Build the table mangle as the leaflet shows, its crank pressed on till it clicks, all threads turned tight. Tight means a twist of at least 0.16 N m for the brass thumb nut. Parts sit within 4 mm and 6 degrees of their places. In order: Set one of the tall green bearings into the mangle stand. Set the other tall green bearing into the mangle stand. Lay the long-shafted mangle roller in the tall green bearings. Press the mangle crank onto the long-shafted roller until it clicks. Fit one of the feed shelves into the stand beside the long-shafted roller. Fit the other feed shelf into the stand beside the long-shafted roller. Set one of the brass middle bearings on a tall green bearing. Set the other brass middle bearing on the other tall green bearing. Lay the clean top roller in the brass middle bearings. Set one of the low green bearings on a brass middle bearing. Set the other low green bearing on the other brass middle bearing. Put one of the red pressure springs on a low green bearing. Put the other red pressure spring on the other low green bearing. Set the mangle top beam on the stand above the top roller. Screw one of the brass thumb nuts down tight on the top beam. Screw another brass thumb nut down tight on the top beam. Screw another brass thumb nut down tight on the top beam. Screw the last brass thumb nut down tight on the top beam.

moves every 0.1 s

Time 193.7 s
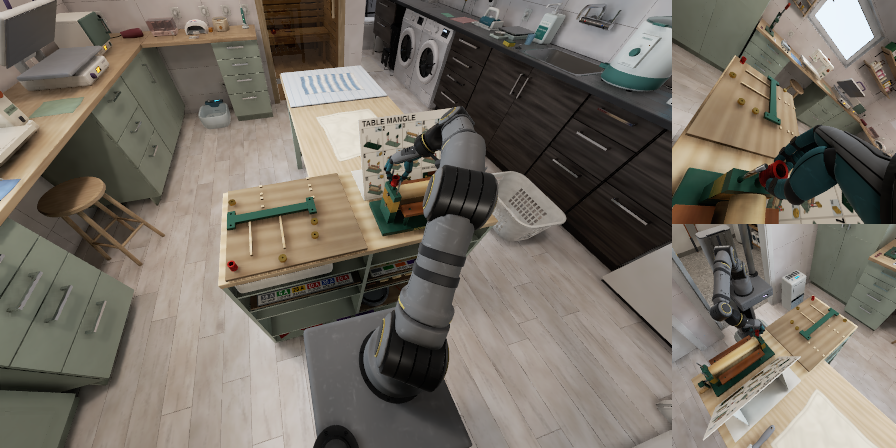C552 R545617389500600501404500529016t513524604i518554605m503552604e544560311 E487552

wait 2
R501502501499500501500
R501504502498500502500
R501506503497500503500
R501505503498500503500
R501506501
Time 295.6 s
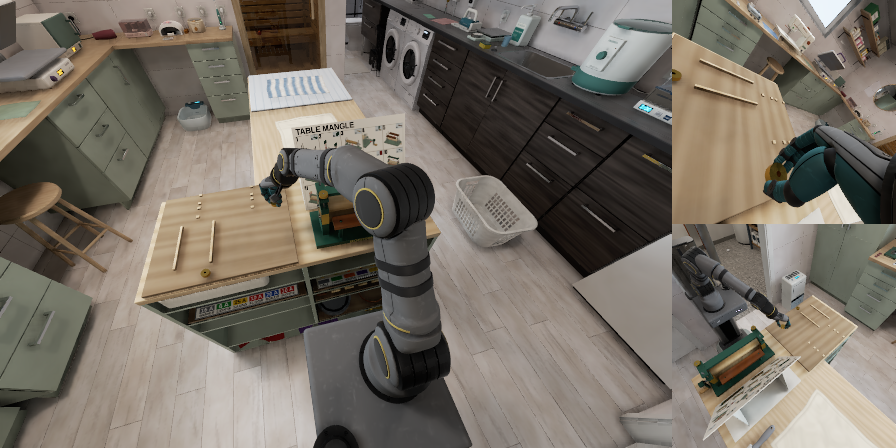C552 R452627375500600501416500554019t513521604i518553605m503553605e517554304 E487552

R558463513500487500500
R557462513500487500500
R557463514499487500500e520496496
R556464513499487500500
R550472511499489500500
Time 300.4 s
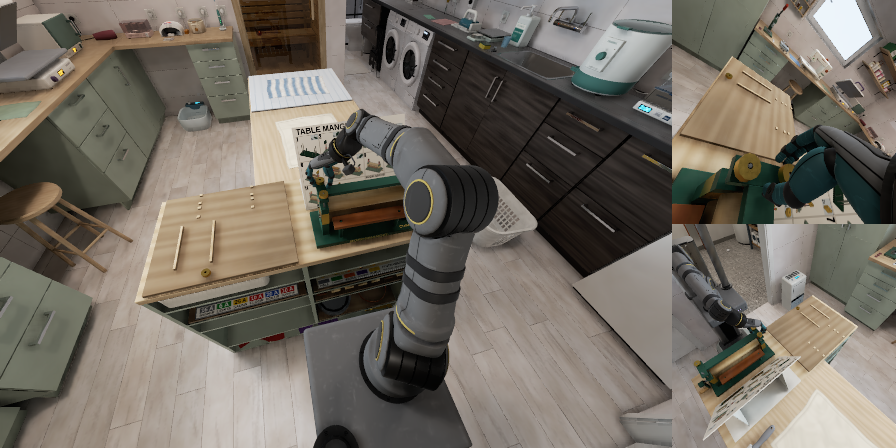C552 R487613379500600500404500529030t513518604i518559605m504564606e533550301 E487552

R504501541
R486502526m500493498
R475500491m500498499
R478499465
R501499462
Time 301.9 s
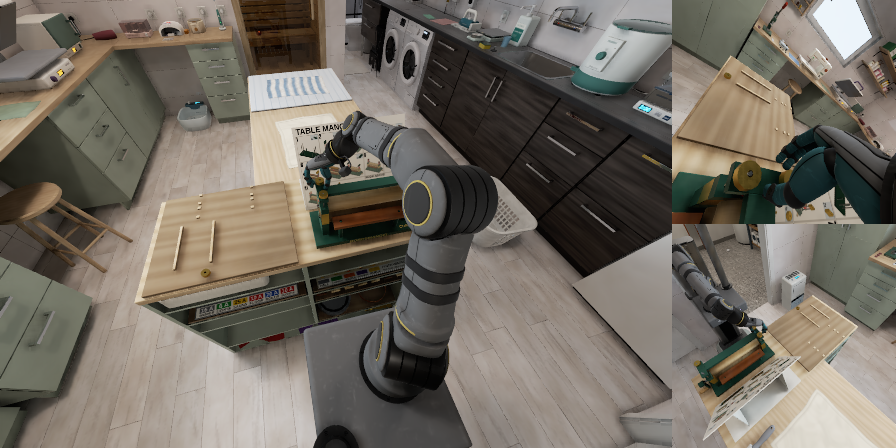C552 R485614378500600501405500530029t512518605i517560606m503559605e533549300 E487552

R522500536
R504501541
R486502527t499500500m499493499
R474500492i500496499m500498500
R478499465
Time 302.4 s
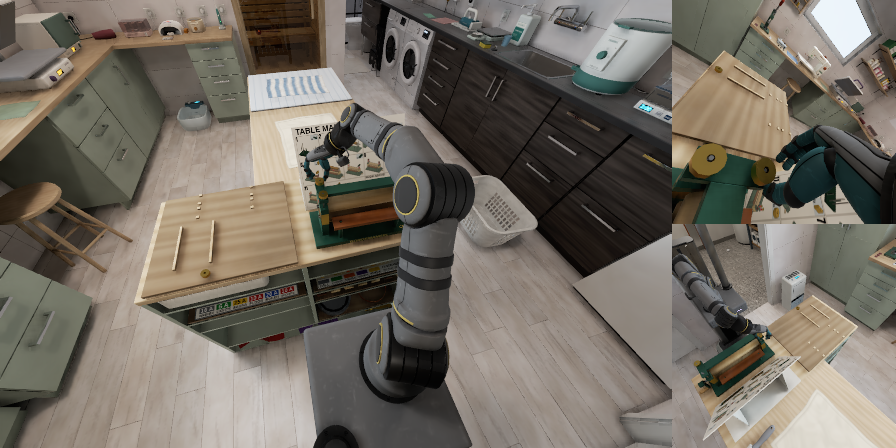C552 R483614385500600500405500530029t508517604i517559605m503559605e532555308 E487552

R501499461m500501500
R518499474t509505500
R527500509t506505500
R522500536t502502500
R503501541
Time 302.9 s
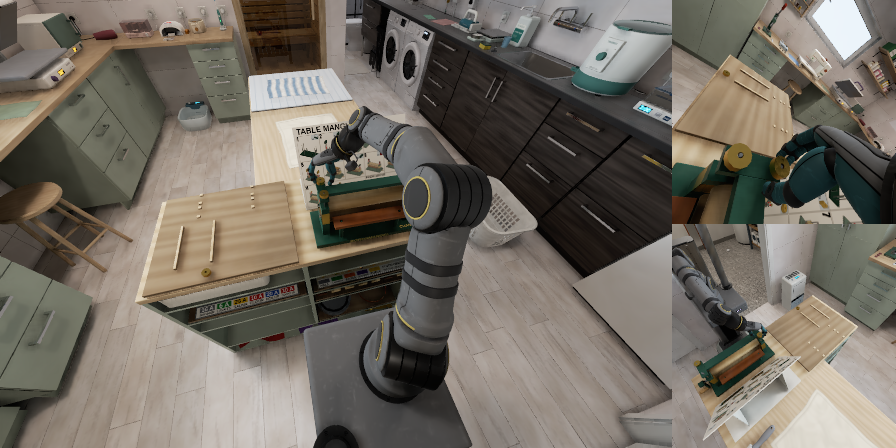C552 R489613385500600501404499529032t513519604i519565606m503563606e534552304 E487552

R486501526t499500500m500493499
R475500491m500498500
R479499465
R501499462
R517500475t508505500
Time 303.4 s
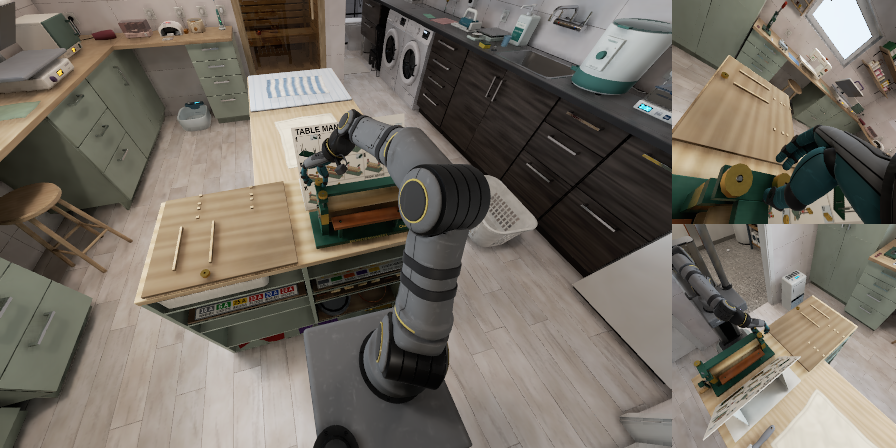C552 R482614379500600501405500530031t509515605i518559605m503559605e532551301 E487552

R526500509
R522500535t501501500
R504501541
R486502527m500493498
R474500492m500498499
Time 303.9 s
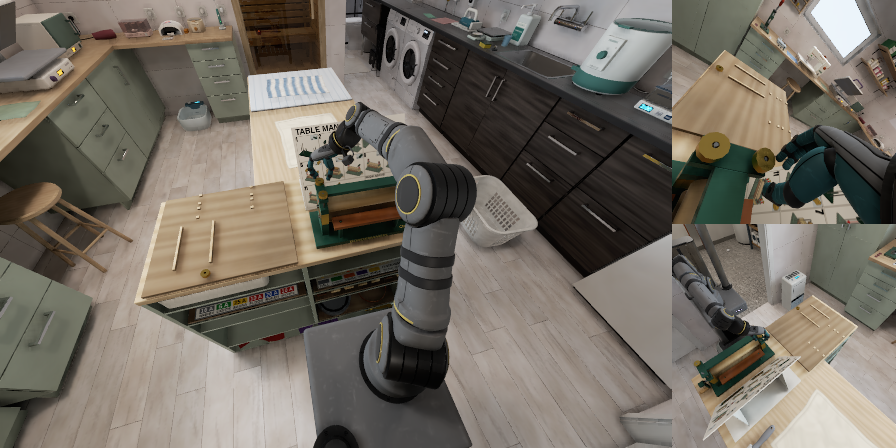C552 R485614388500600500404500530028t513519605i518560605m504559605e533555308 E487552

R478499465
R501499461m500501500
R518500474t508506500
R527500509
R522500536t501502500
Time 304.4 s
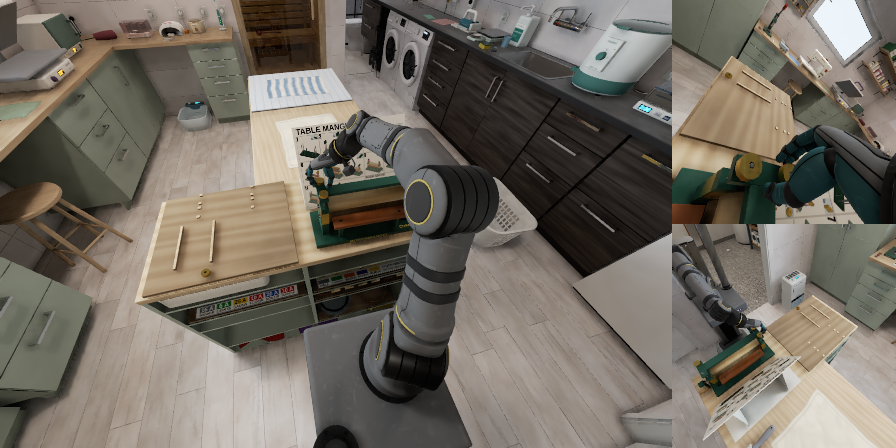C552 R488614380499600501404499529031t513519604i518560605m504566606e534550301 E487552

R503501541
R486502527m499493499
R475500492m500498500
R479499465
R501499461
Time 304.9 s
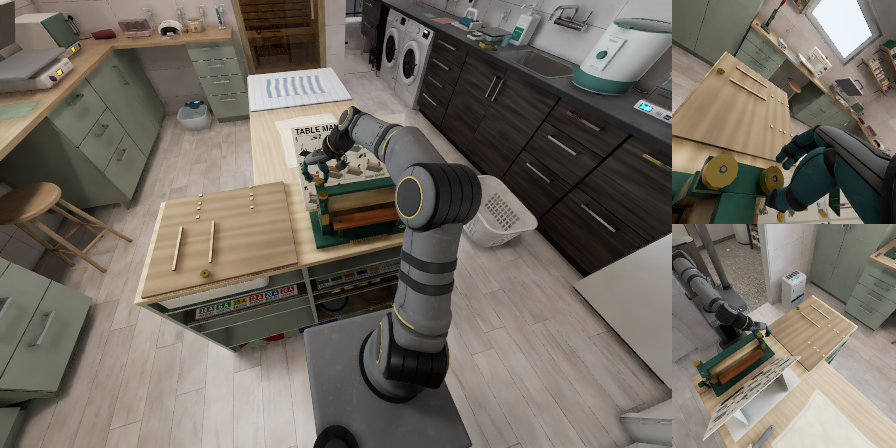C552 R482614381500600501405500530033t506513605i518559605m504559605e532553304 E487552

R518500474t508505500
R526500509
R521500536t501501500
R503501541m499496499
R487502527m499493499
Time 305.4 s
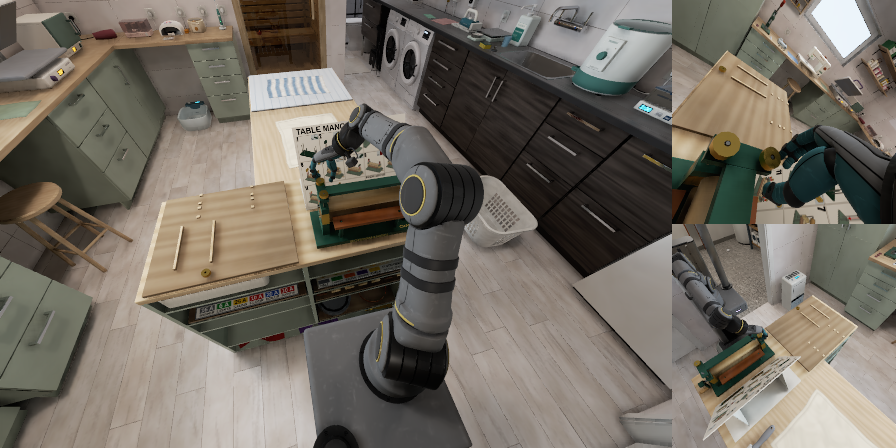C552 R488614387500600500404500530029t513519605i518561605m504560605e534554306 E487552

R475500492m500498500
R479499465
R500499461m500501500
R518499474t507505500
R526500509t504505499
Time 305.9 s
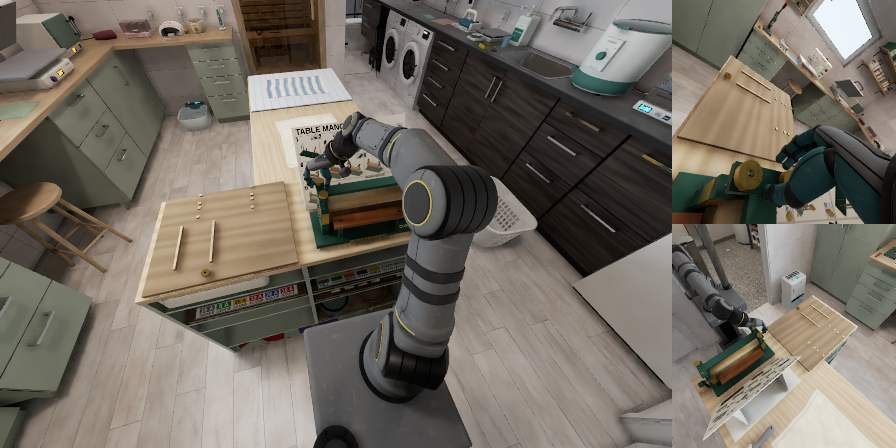C552 R485614378500600501405500530029t512517605i518559605m504560605e533549300 E487552

R522500536t501502500
R503501541
R486502527m499493498
R475500492m500498500
R479499465
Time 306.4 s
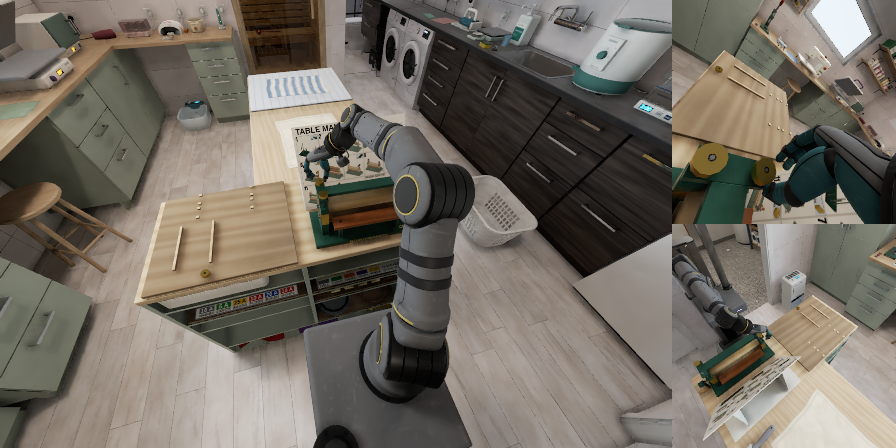C552 R483614385500600500405500530030t509517605i518560605m503559605e532555308 E487552

R501499461
R518500474t508505500
R526500509
R522500534
R507500530t500500499m499496498
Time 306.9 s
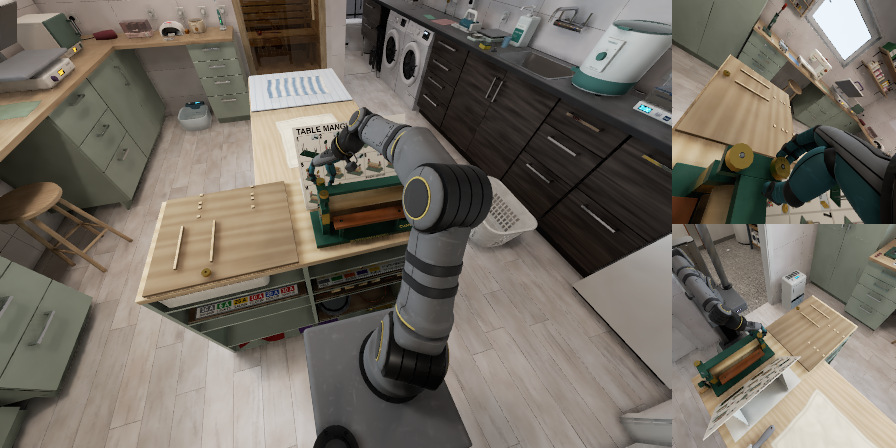C552 R489614384500600500404499529032t513519605i519566606m504563606e534552303 E487552

R495500509t499500500m499493498
R489499494i499493499m500498499
R492499493
Ri500497500
hold
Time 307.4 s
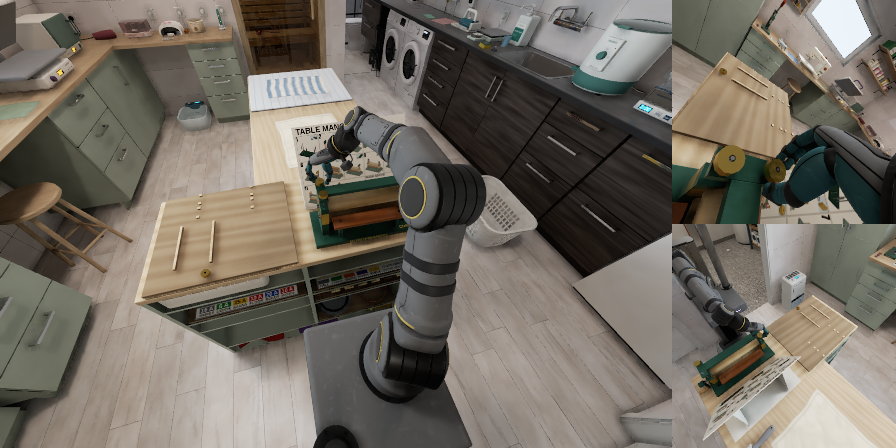C552 R486614383500600500405500530027t512519605i518559605m504559605e533552304 E487552

hold
R497500512
R492501518
R487501500i500501500
R488501472
R502499463t502501500i500502500
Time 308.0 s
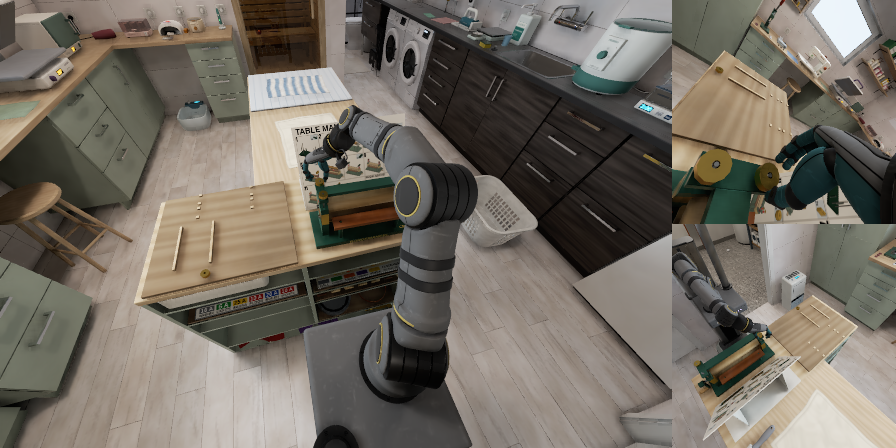C552 R483615383500600501405500530031t505515604i518558605m504559605e532553304 E487552

R517499474t509505500
R526500508
R522500535t501502499
R504501541
R486501527t499500500m499493499
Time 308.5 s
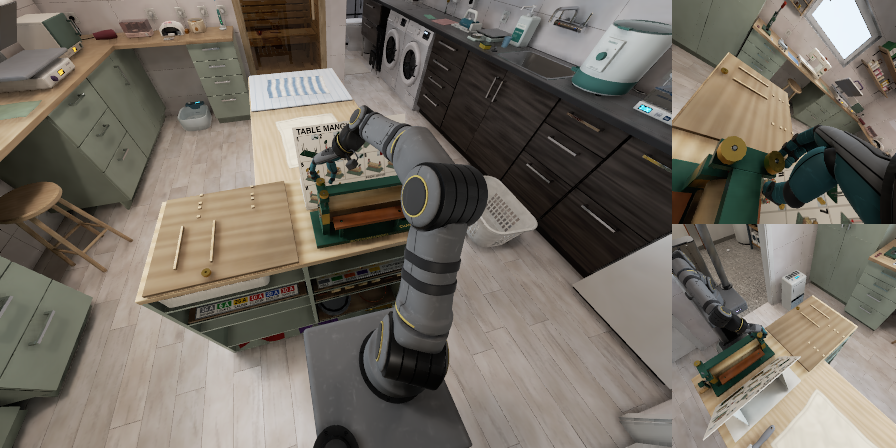C552 R489614386500600500404500530030t513520604i518563606m504561605e534554307 E487552

R475500492i499496499m500499500
R479500465i500499500
R501499461
R518500473t510503501
R525499506t510505500
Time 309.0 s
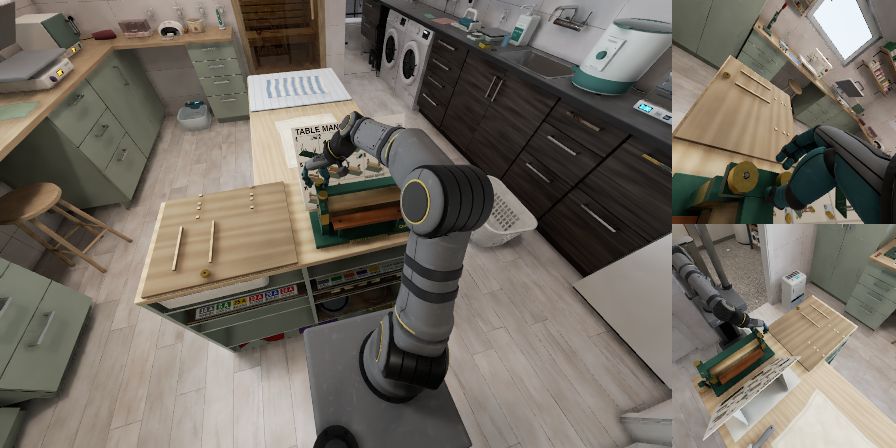C552 R483614378500600501404500530030t509517604i518560605m504559605e533549299 E487552

R521500535t503502500
R503501542t500501500
R487502529t499500500m499492498
R475501493i499495499m499497499
R478499467i500499500m500499500
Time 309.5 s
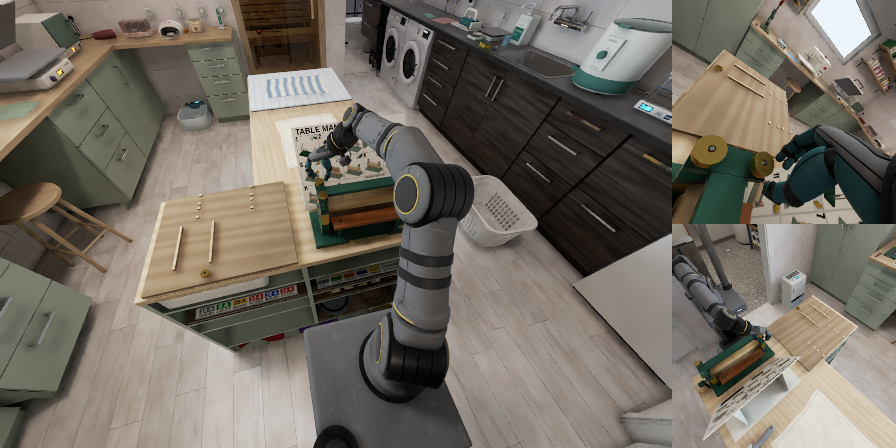C552 R484615387500600500405500530027t513520605i518560605m504559605e532555308 E487552

R497498475
R511498495
R513499508t510507500
R509500508
Rt501501500
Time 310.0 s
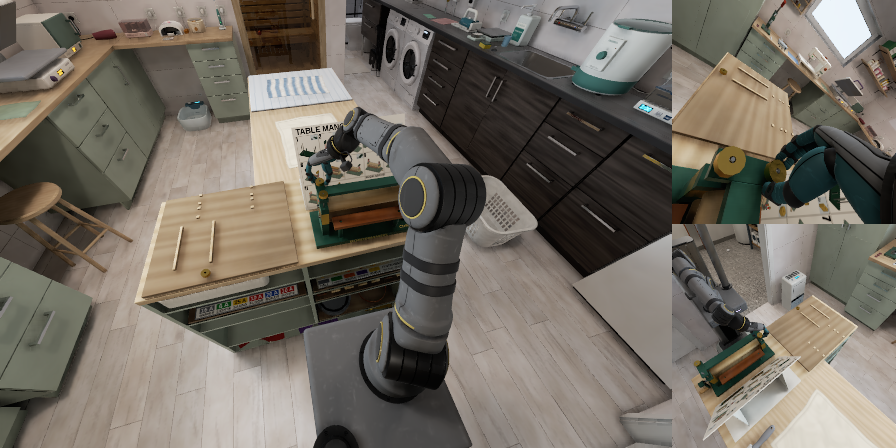C552 R486614383500600500405500530027t514519604i518560606m504559605e533552304 E487552

Rt499500500
hold
Rt499502500i500496500m500497500
Rt499505500i500494500m500495500
hold
Rt499505500i500499500m500495500
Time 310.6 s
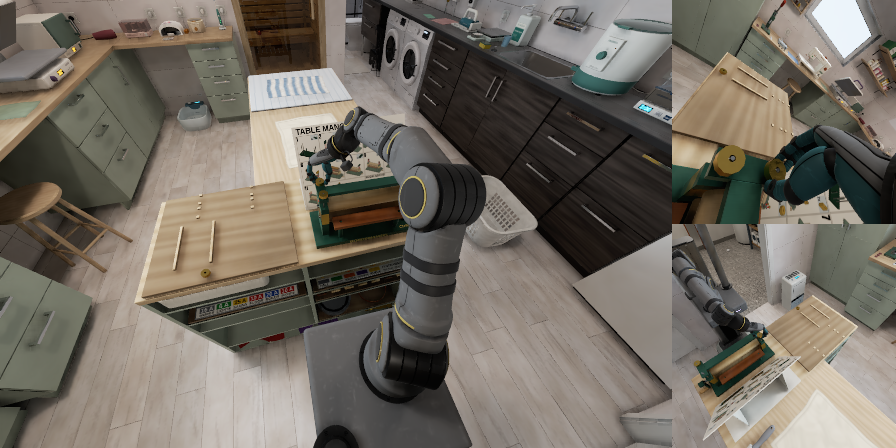C552 R486614383500600500405500530021t513522605i518557606m504555605e533552304 E487552

Rt500499500m500495500
Rm500495500
Rt500506499i499494499m500499500
Rt501516496i499488497m500496498
R501500500500501500500t502522493i499485495m500495497
R501500500500508500500t502520493m500494496
R501499500500516500500t502520493i499485495m500494497
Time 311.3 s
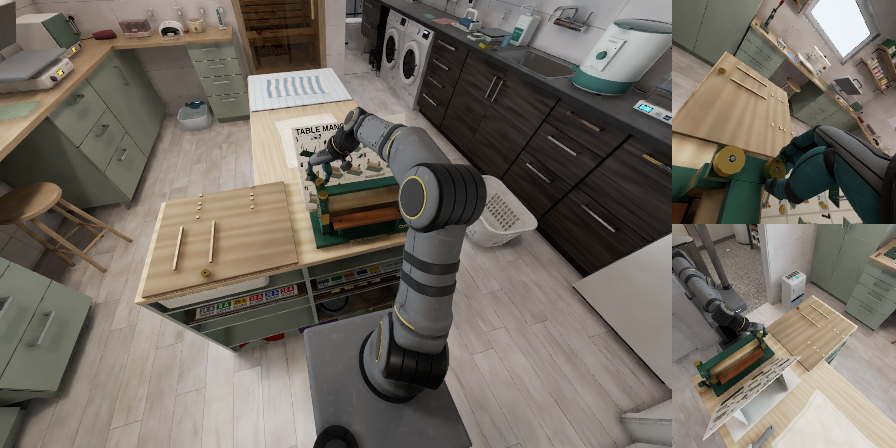C552 R486614383500600500405500533017t513524604i518556606m504552605e533552304 E487552

R501499500500521500500t502520493
R501499500500523500500t503521493i499484495
R501499501500523500500t505522492m500493497
R501499501500522500500t507525491i499482494m500491497
R501499501500518500500t509527489i499482493m500490496
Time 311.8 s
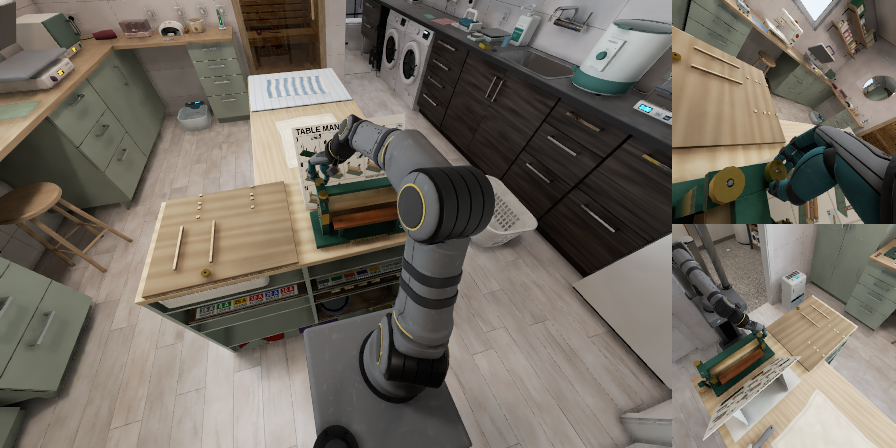C552 R486614383500600500422500562016t507525604i519554605m503552605e530548297 E487552

R502499501500513500500m501490496
R502499501500509500500t512527489
R501499501500508500500i496482493m501493497
R501499501500508500500
R501499501500508500500
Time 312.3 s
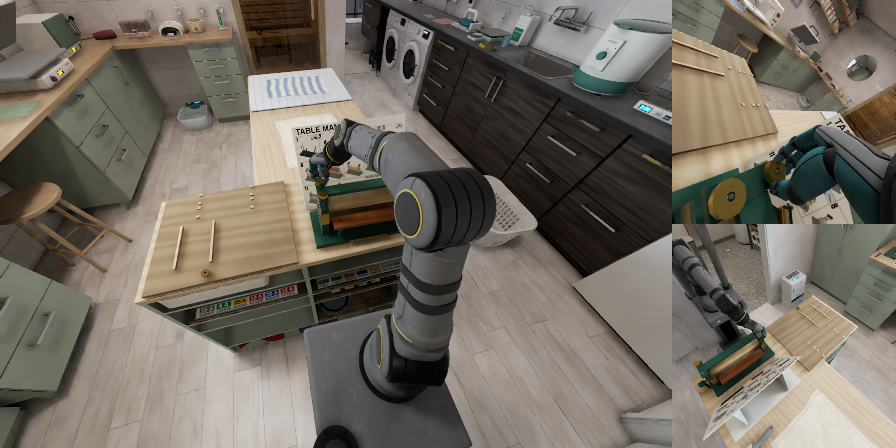C552 R486614383500600500433500574014t507526604i519554605m503551605e528547294 E487552

R501499501500508500500t514527489
R501499500500508500500
R499499499500508500500
R497499498500507500500i501480492m500499500
R497499499500507500500
